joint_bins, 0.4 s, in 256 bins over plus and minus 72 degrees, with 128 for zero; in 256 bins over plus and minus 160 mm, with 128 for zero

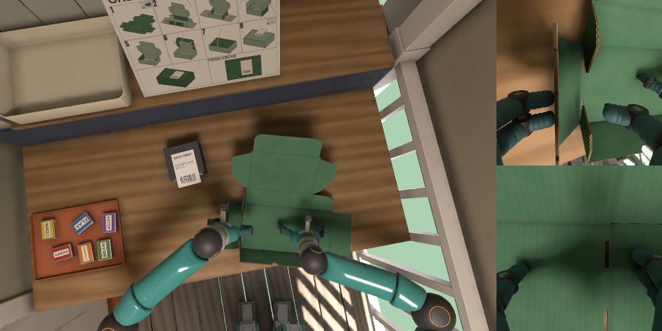R joints 99 44 -84 95 -118 72 -10, 577 -73 19, 37 -2 -93, -1 -100 1, 118, tips 0 -67 145, 12 65 147, -12 71 144. L joints 87 58 -56 91 -95 80 -45, 576 149 98, 13 -24 -96, -11 -97 22, 46, tips 0 32 129, 12 -31 131, -12 -31 130. Torso joints 420. Base. Camera 624 115 1089, 14 -1 -99, 0 -100 1

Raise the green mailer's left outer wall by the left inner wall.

128 128 128 128 128 128 128 231 128 128 128 128 128 128 128 128 128 133 116 124 137 113 124 148 90 128 128 128 128 128 128 128 128 128 128 128 128 128
